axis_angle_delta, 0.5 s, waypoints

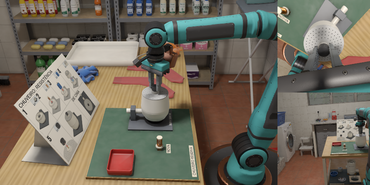R 509 -2 188, 0 0 -100, 72 -70 0, 27. Camera 564 1036 805, 1 -85 -53, -100 1 -3

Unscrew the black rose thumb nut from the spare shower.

position: -0.1 0.1 0.1; rotation: 0.00 0.00 1.00 41.4; gripper: 0.0
